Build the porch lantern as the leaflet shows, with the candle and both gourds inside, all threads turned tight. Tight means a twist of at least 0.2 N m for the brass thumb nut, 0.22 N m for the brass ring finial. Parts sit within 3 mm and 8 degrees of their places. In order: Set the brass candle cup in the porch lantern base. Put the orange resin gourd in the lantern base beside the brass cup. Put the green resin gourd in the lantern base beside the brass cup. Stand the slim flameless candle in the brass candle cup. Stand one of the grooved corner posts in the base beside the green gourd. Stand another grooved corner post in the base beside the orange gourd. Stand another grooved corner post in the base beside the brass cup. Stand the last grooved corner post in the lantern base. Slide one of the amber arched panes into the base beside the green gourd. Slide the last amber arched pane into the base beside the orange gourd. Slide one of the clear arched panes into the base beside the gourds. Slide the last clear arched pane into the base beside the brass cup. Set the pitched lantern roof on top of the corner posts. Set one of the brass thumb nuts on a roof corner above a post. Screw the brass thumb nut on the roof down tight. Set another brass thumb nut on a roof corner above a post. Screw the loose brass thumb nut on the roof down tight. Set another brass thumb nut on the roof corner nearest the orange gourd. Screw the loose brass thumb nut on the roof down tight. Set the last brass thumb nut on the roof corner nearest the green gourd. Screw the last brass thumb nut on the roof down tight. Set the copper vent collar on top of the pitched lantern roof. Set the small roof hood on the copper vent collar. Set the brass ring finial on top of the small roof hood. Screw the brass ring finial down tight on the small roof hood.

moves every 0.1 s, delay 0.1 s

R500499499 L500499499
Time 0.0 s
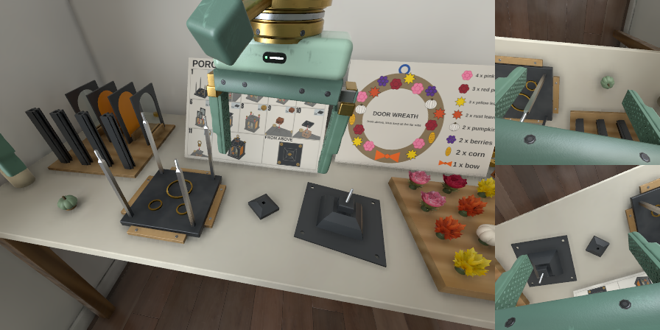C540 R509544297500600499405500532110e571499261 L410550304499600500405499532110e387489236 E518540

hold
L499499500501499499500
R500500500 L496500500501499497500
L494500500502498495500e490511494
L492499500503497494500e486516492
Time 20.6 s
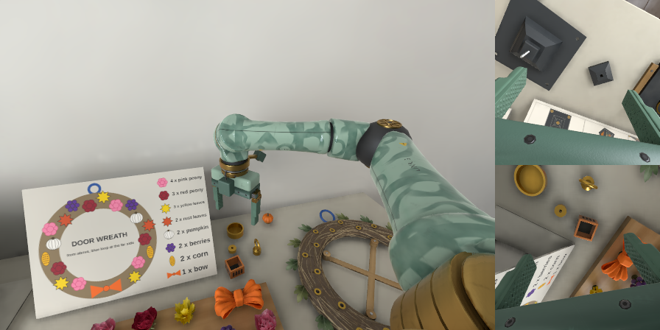C528 R496600356501600499584499446101e566543339 L369586244501600499410501457110e384538175 E454528

R526525540501500500490
R525527539
R525528538501500501490
R525528538
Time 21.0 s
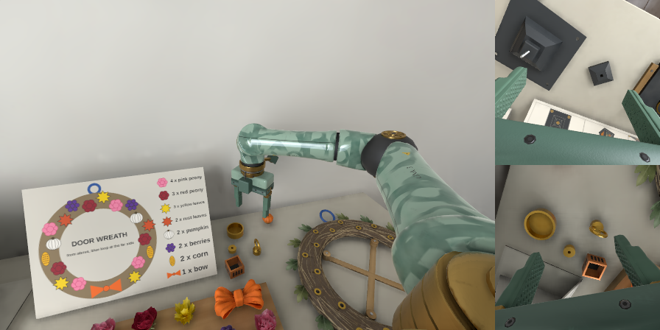C528 R507610373501600499584499446081e570548338 L369586244501600499410501457110e384538175 E454528

R524527538501500500492
R522525535e491507502
R520523531502500500497
R514516522
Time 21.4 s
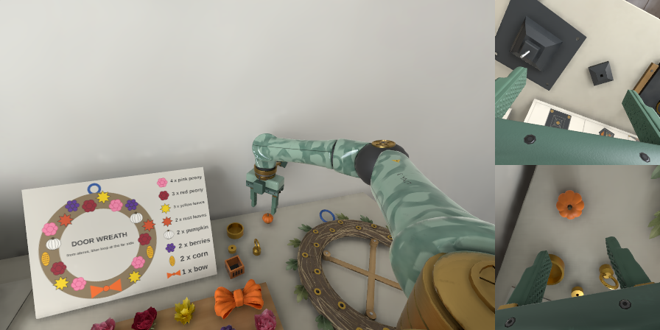C528 R516621387500600499584499446063e568553339 L369586244501600499410501457110e384538175 E454528

R509510514
R504504507
hold
hold
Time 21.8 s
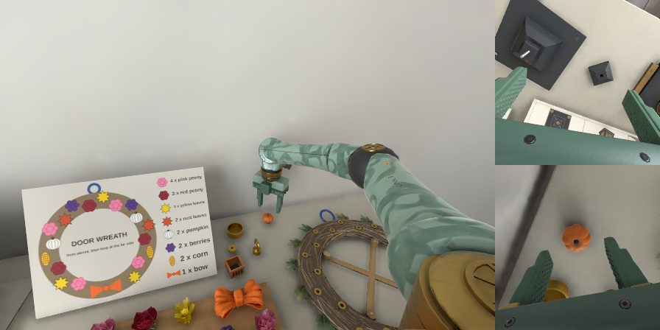C528 R522627395500600500584500446060e565555340 L369586244501600499410501457110e384538175 E454528

hold
hold
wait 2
R499499500
hold
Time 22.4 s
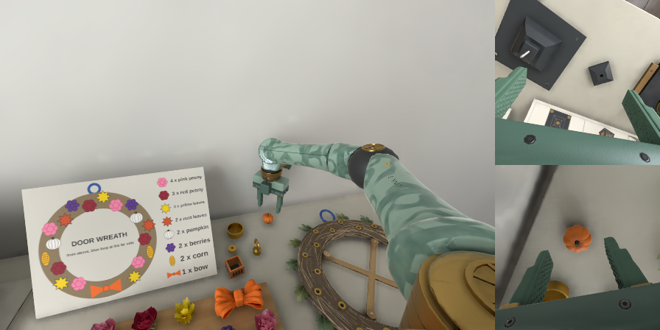C528 R522627395500600500584500446060e565555340 L369586244501600499410501457110e384538175 E454528

hold
hold
R500506498
R499513496
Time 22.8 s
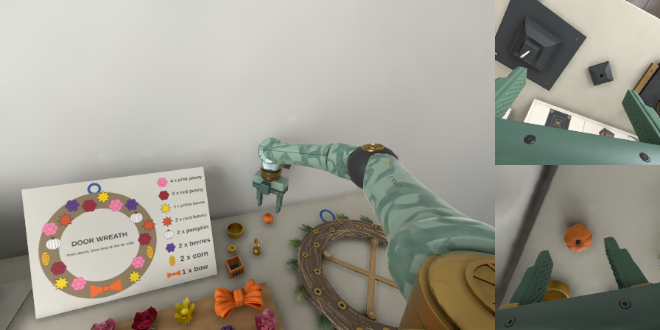C528 R521627395500600500584500446060e565555340 L369586244501600499410501457110e384538175 E454528

R499522496
R500526498
R501525499
R500518499500500501500
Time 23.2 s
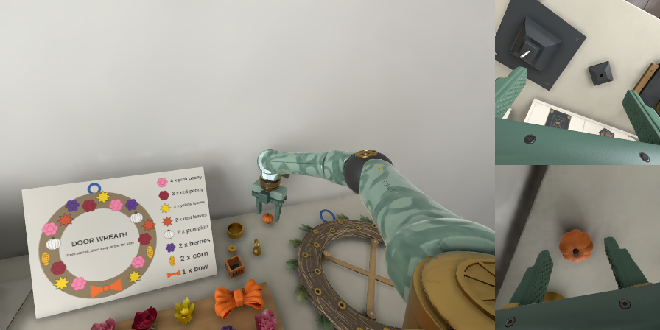C528 R521637394500600500584500446060e564558340 L369586244501600499410501457110e384538175 E454528

R500509499
hold
hold
R500500500500500500464
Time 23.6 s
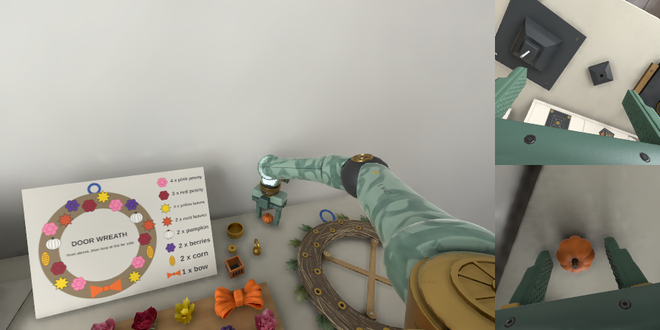C528 R521640394499600500584501446060e563560340 L369586244501600499410501457110e384538175 E454528

hold
hold
hold
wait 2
R501493499
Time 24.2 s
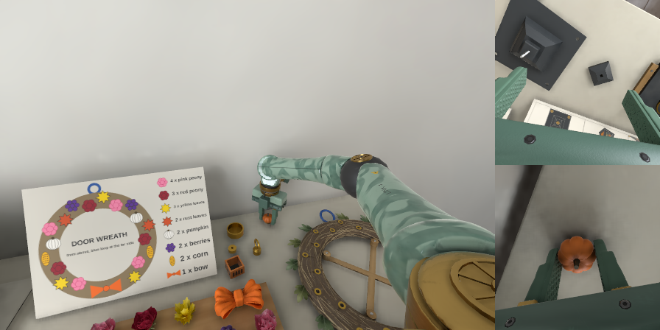C528 R521640394499600500584500446037e562561340 L369586244501600499410501457110e384538175 E454528

R501486498
R500477492
R499471484
R500466475
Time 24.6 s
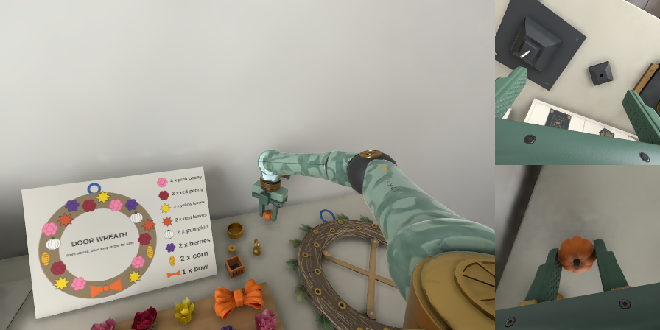C528 R521634392499600500584501446037e565558339 L369586244501600499410501457110e384538175 E454528

R501464470e524482494
R501465469499500499500
R500470473
R500478480
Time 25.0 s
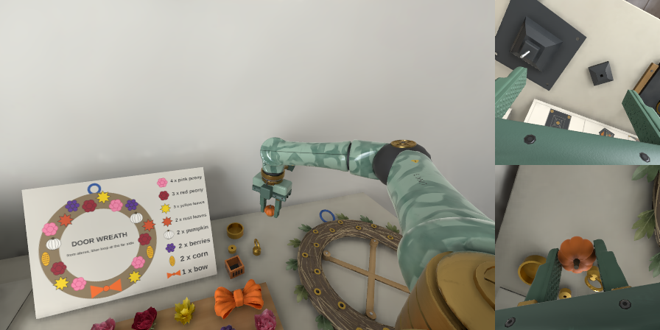C528 R521619381500600501584501446037e576552336 L369586244501600499410501457110e384538175 E454528

R500486487
R500493493
hold
hold
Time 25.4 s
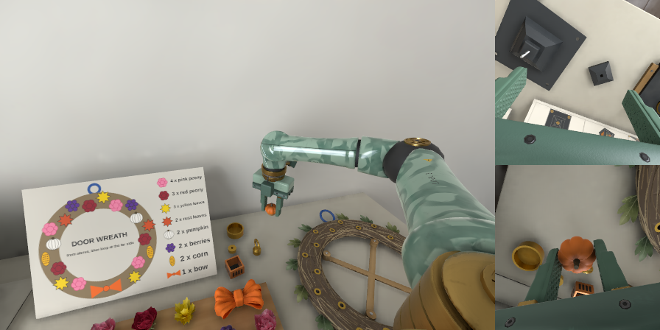C528 R521615376500600500584500446037e580550335 L369586244501600499410501457110e384538175 E454528

hold
B500499498
B499497492
B499494483
B498491473
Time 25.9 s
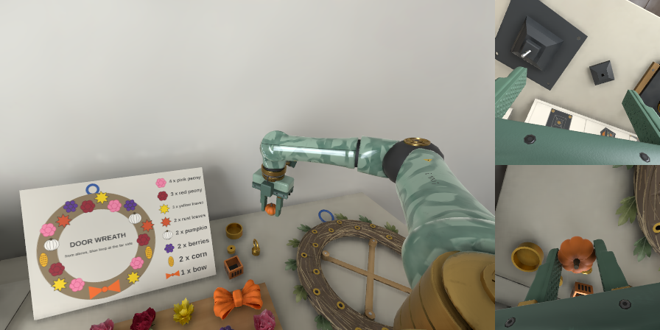C528 R521614376501600500584500446037e580550335 L369586244502600499410501457110e385538175 E454528

B497488463
B496485454
B496482447
B495480440
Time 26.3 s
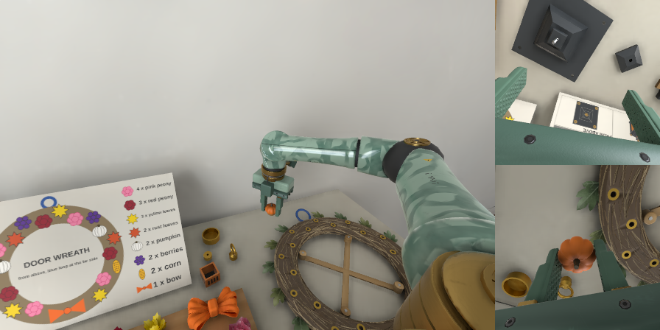C528 R521614376501600500584500446037e580550335 L369586244502600499410501457110e384538175 E454528

B494478433
B493477427
B493475422
R501499500 B493474419
